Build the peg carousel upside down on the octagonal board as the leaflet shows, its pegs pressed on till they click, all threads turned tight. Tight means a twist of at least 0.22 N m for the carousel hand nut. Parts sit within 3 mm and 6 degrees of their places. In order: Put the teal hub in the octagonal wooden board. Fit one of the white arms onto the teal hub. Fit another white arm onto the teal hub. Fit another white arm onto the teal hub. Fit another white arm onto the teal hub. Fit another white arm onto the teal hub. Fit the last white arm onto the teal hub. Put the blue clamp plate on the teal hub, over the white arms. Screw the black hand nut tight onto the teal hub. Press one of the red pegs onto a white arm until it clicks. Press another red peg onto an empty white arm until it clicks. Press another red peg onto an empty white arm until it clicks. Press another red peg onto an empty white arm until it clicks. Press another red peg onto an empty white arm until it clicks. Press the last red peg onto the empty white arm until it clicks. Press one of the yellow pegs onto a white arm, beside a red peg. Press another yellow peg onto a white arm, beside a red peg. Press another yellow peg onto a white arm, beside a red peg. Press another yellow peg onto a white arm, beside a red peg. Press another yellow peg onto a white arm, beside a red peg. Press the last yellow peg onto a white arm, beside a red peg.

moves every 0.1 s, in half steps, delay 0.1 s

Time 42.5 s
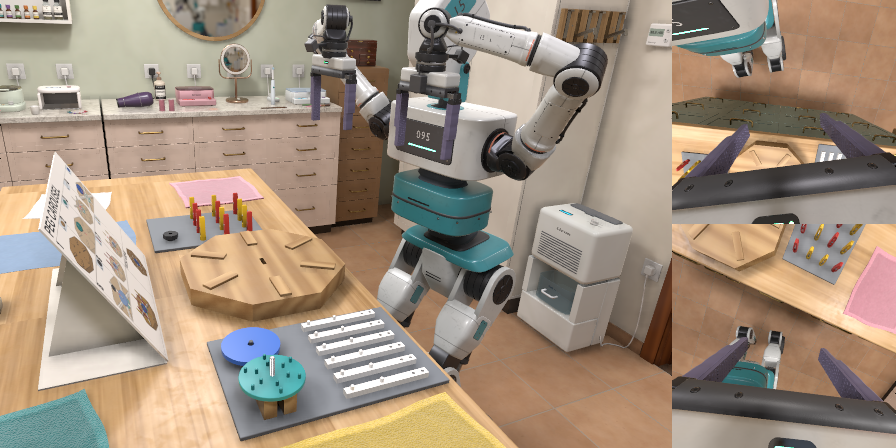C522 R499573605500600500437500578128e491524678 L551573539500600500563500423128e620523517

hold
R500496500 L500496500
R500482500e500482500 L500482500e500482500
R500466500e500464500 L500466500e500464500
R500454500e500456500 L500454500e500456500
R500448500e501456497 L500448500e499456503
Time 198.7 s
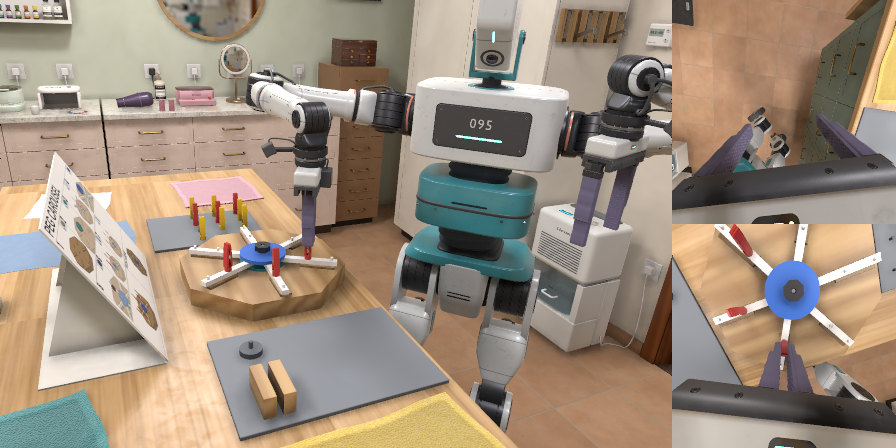C522 R490618507500600500509500600017e458549575 L616587461500600500424500435115e687541471

hold
R500498500
R500486500
R500470500
R500442500e504478499
R495420504500502500508e504472505
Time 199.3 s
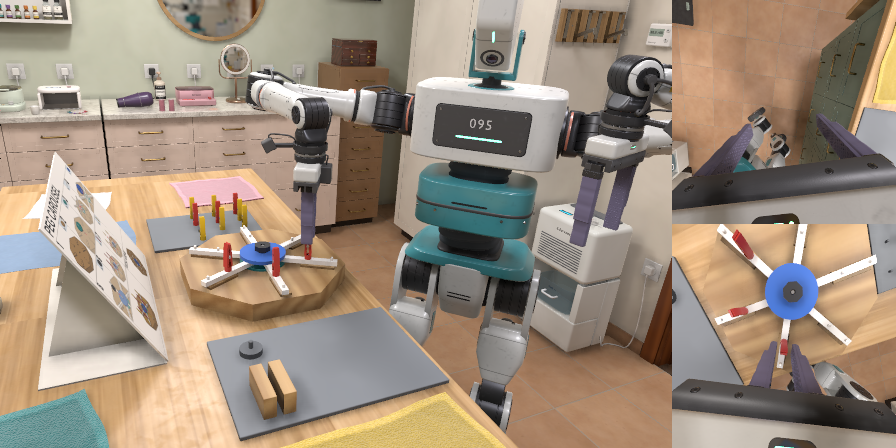C522 R489614507500600501509499600026e458548575 L616587461500600500424500435115e687541471

R466430529501506502500e500486536
R433458556500512500500e498508571
R416482573500520500500
R413494576500528500500
R412502574503534501500
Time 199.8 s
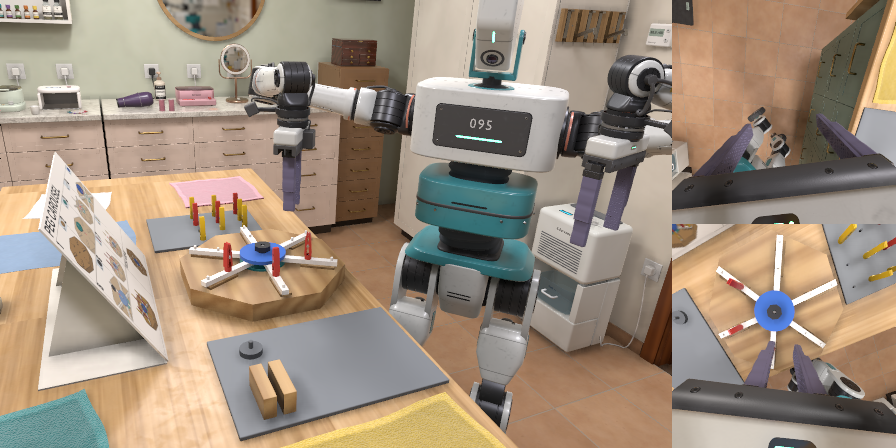C522 R477600517500600500518500598034e458548589 L616587461500600500424500435115e687541471

R412506574503536501500
R412508574501536502500
R411510577501536502500
R413510576501536502500
R412512574503536501500
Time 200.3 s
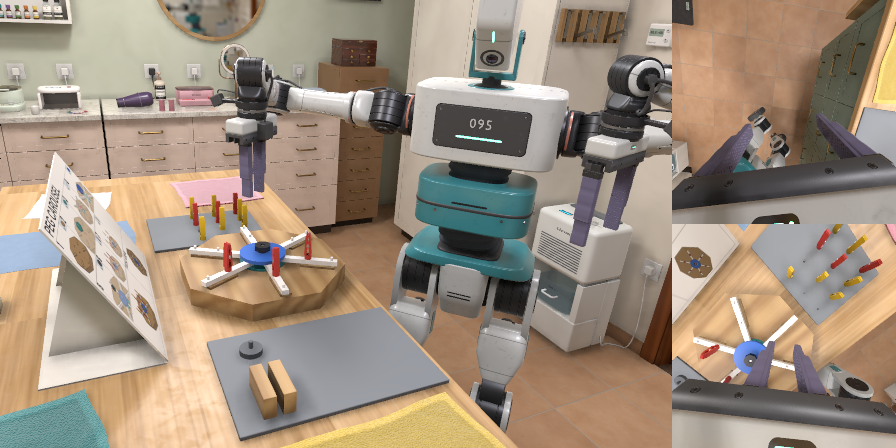C522 R454601538500600500549500587034e462558609 L616587461500600500424500435115e687541471

R412514574503536501500
R412516574501536502500e517524528
R413522572501536502500
R415526571501536502500
R415534571501534502500
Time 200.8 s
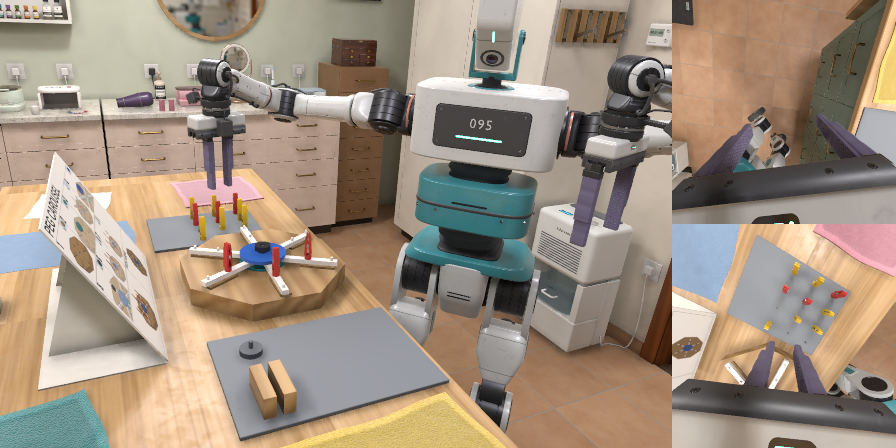C522 R430605558501600500575500566034e467564618 L616587461500600500424500435115e687541471

R420540565501534502500
R437550550501528502500
R457554533501522502500
R476544517501512504500e503512503
R491530505e504510505
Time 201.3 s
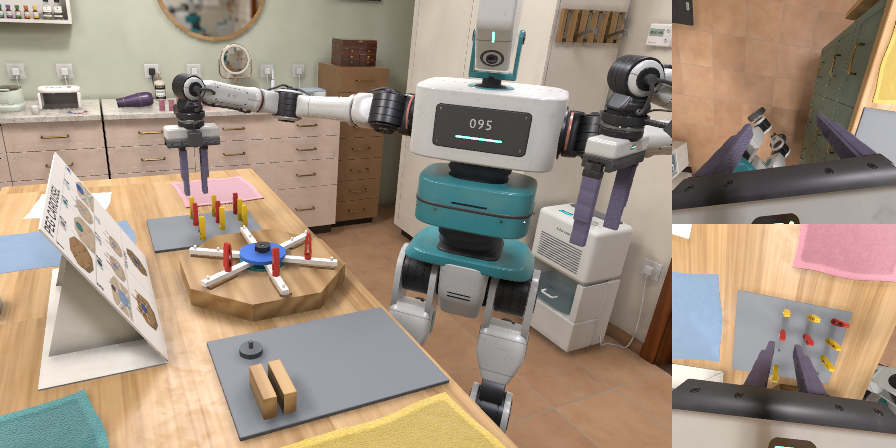C522 R412617574501600500591499542034e468564621 L616587461500600500424500435115e687541471

R497514499
R500504500500502500500
hold
R500500500500500500500
R500502500
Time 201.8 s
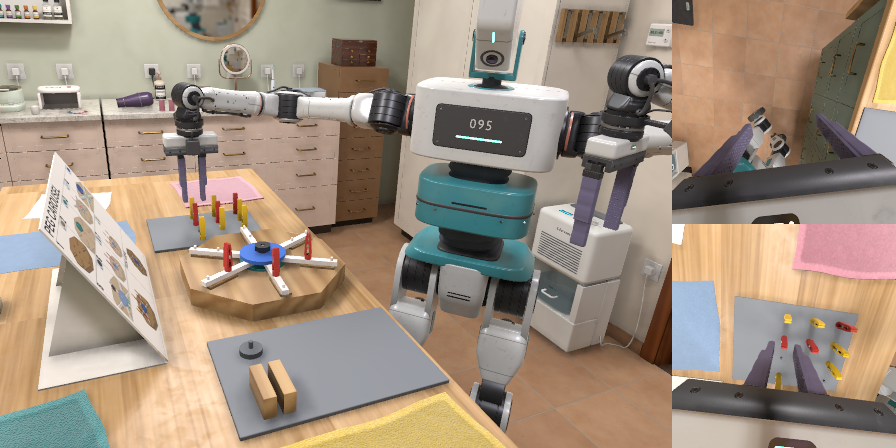C522 R411621575500600500592500540034e469566622 L616587461500600500424500435115e687541471

R499512498
R499524498
R500532500
R500534500
R500526500
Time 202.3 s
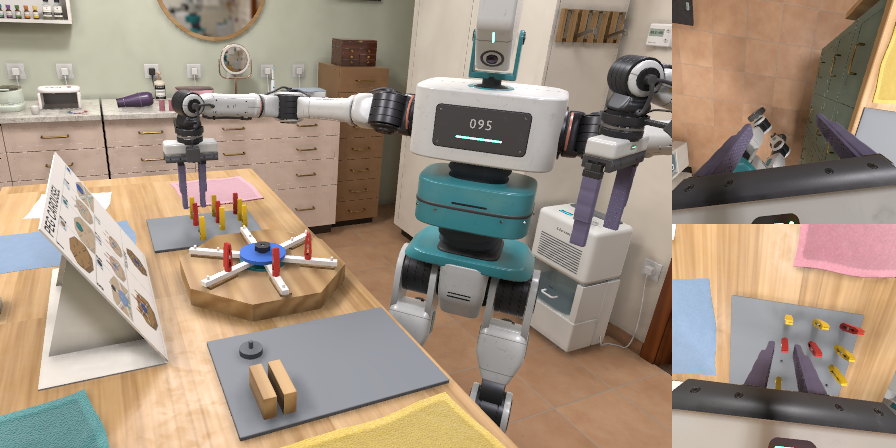C522 R411627575500600500592500540034e469566622 L616587461500600500424500435115e687541471

R500516500500500500466
R500508500
hold
hold
hold
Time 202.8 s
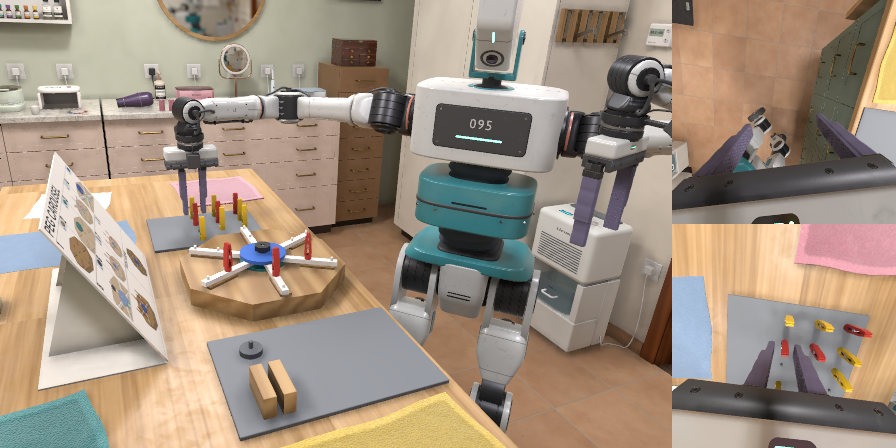C522 R411630575500600500592500540030e469566622 L616587461500600500424500435115e687541471

hold
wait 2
R499498498
R500484500
R501466496
R510444479498496501500
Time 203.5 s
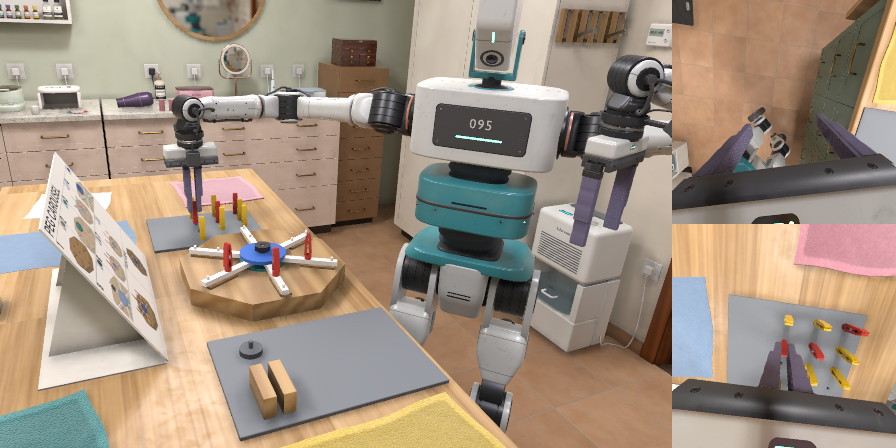C522 R411627574500600500592500540011e469565622 L616587461500600500424500435115e687541471

R520428456500490500500
R534434428502480499500
R544450403502470499500
R548468393500466500500
R551480390499466498500
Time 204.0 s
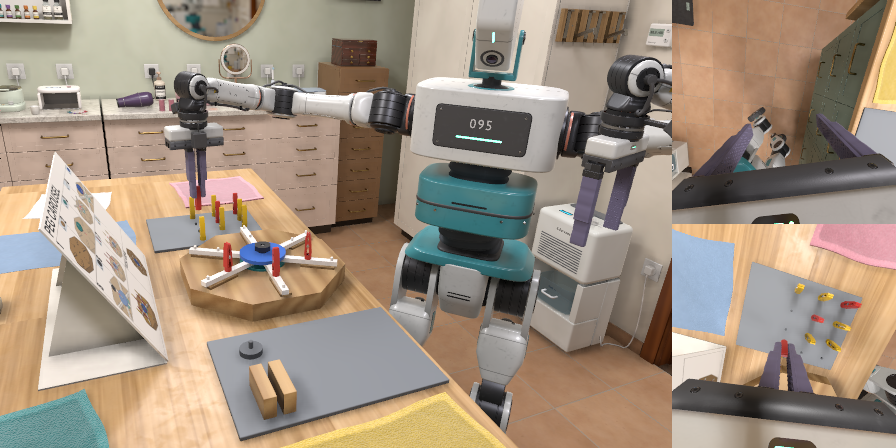C522 R419612557500600501583500556011e465562616 L616587461500600500424500435115e687541471

R553486387499464498500
R553492387497464499500
R553496387497464499500e483466430 Le500500500
R550500390498466501500
R542504404498472501500
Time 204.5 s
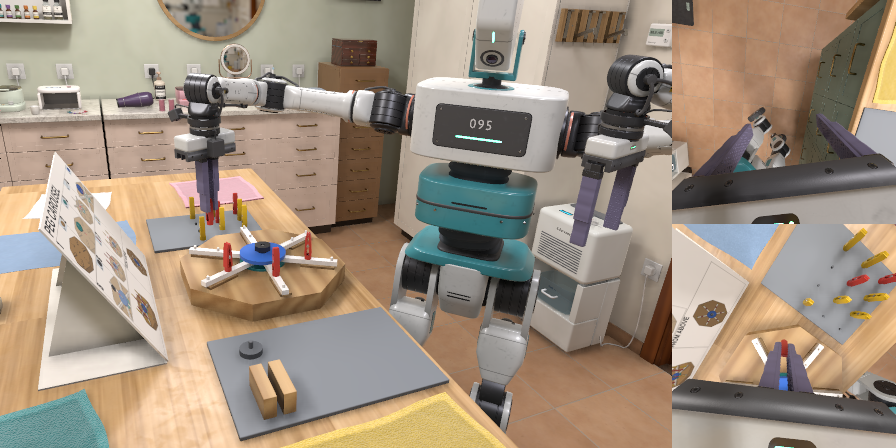C522 R433609526500600501560500580011e459554598 L616587461500600500424500435115e687541471

R537516425499478498500
R522520454499486498500
R508522480498494501500
R501514496
hold
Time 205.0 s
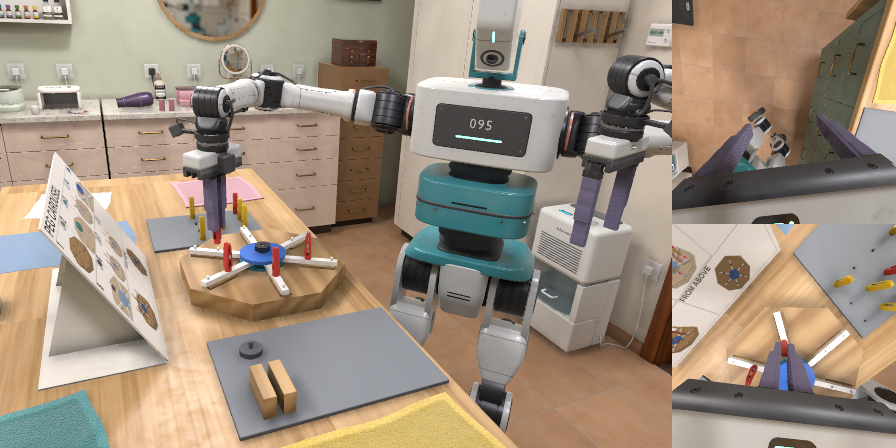C522 R440614512500600500548500588011e457550585 L616587461500600500424500435115e687541471

hold
R503506501
R503512501
R501514502499498498500
R501514502499492498500
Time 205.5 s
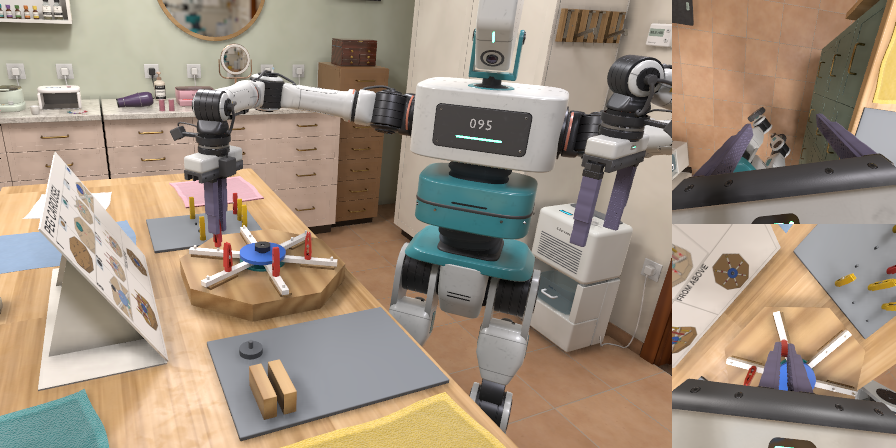C522 R440615512500600500547500588011e457551585 L616587461500600500424500435115e687541471

R500512500500482500500
R500512500500474500500
R500514500502468499500
R500518500502466499500
R501522502502468499500
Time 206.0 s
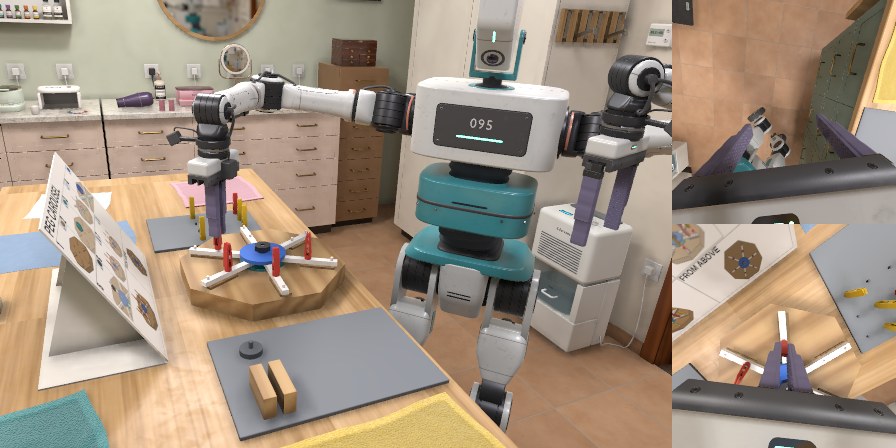C522 R440617512500600500528500596011e457551585 L616587461500600500424500435115e687541471

R501524502500474500500
R501524502499482498500
R501526502501490497500
R501514502
R501502502
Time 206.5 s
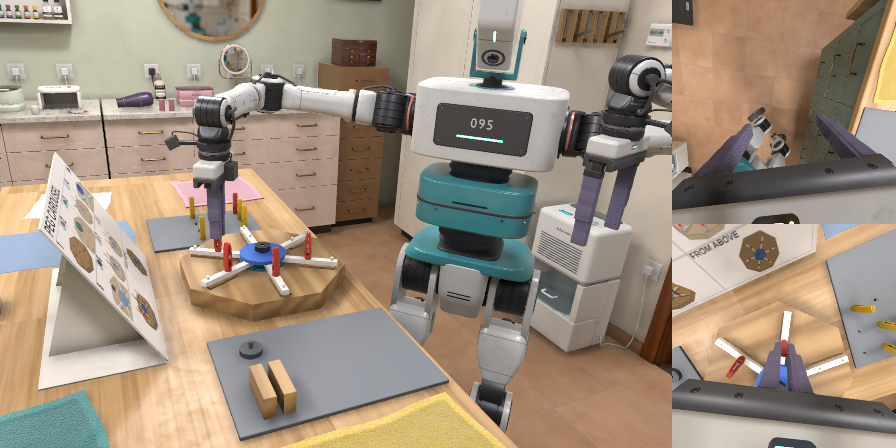C522 R440618512500600500511500599011e457552585 L617587461500600500424500435115e687541471

R501498502
hold
hold
R500498500500498500500
hold
hold
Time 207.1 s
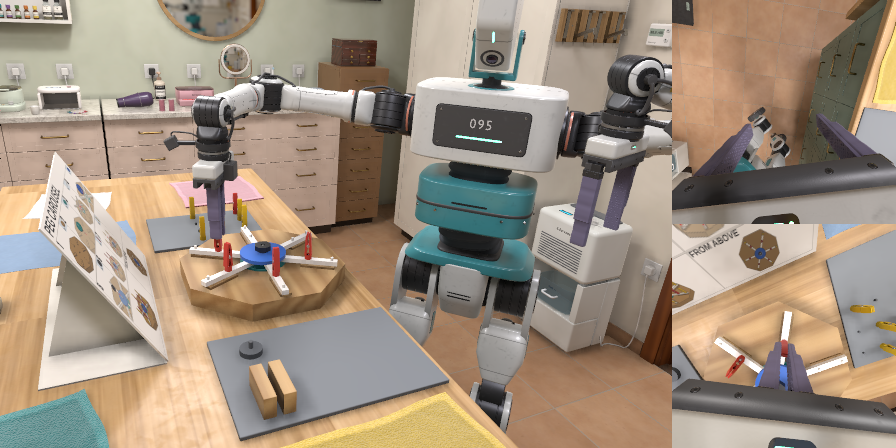C522 R440618512500600500510500599011e457552585 L616587461500600500424500435115e687541471

R500498500500500500515
hold
hold
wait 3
R500498500
R500486500
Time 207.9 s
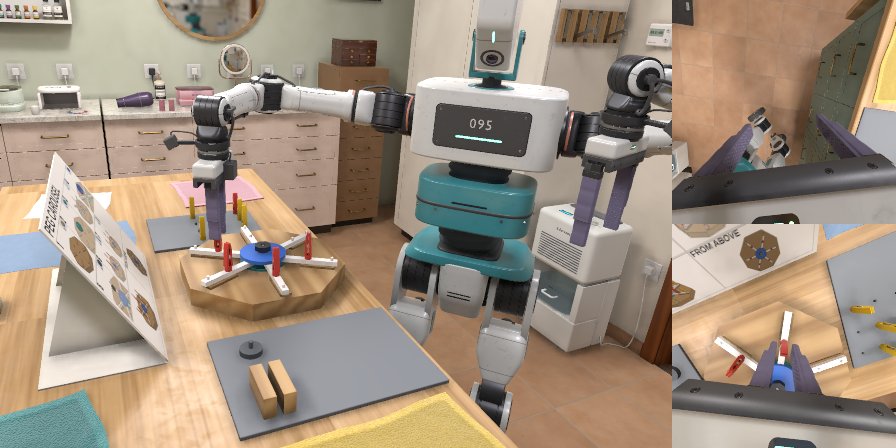C522 R440618512501600500510500600026e457552585 L616587461500600500424500435115e687541471

R500468500
R502436499
R500414506500502500508e503470497
R491422539500506500500e503484526
R483450576500514500500
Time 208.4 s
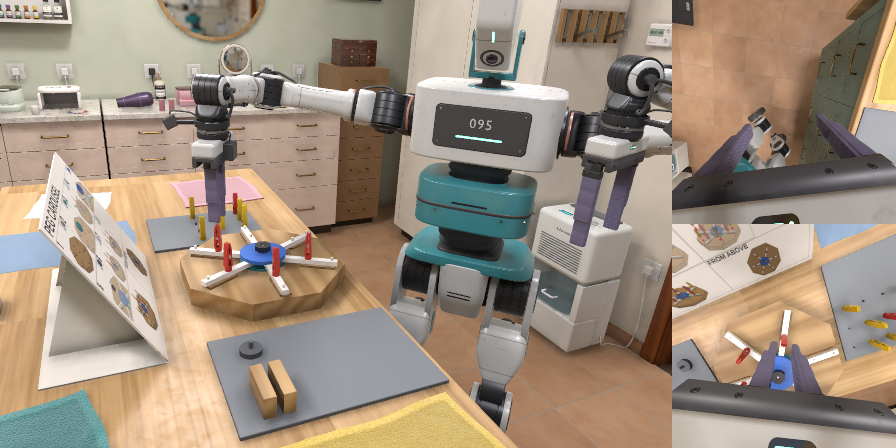C522 R440605512501600500510500599026e458548585 L616587461500600500424500435115e687541471

R476488604500530500500
R473512614502544499500
R473526618502554499500
R475532618502558499500
R475536618500558500500e535554579
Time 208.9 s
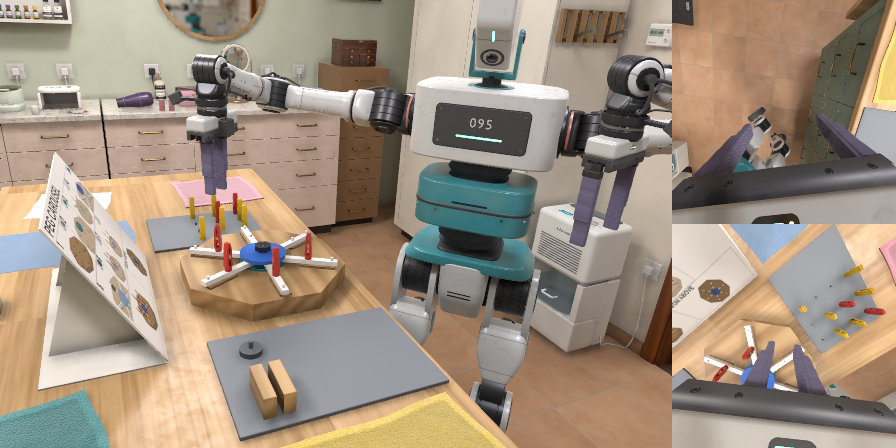C522 R434601539500600500541500591034e461556606 L616587461500600500424500435115e687541471

R474536616503558501500
R475542611502558499500e542534570
R478544608502556499500e547510570
R481544594503548501500e543492561
R484542572501536502500e533486543
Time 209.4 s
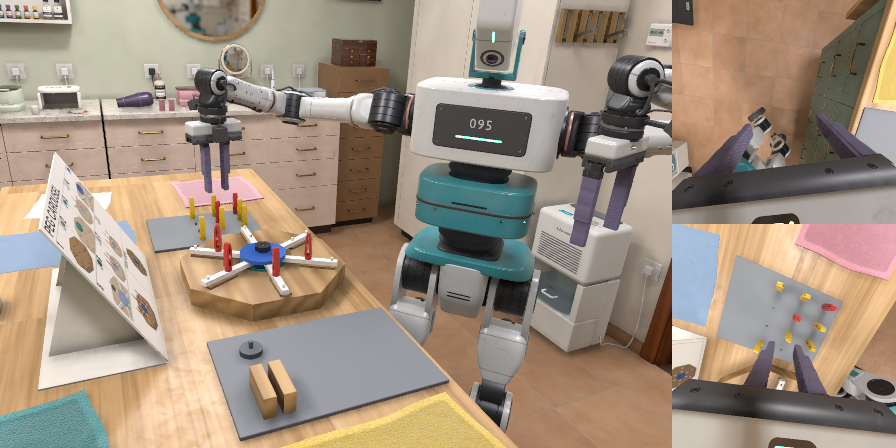C522 R427612570501600499583500556034e472567627 L616587461500600500424500435115e687541471

R489538540500520500500e520490525
R495528515500508500500
R501516502
hold
hold
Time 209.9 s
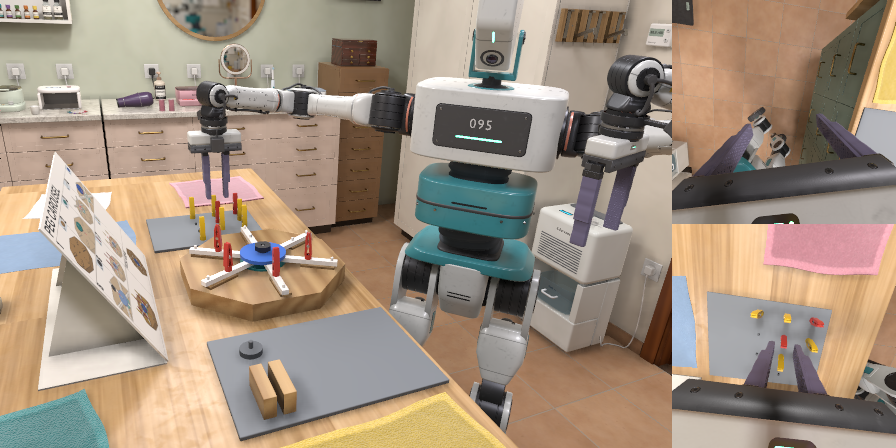C522 R425621581500600500592500540034e478565633 L616587461500600500424500435115e687541471

hold
R497512499
R497524499
R498534501
R500536500
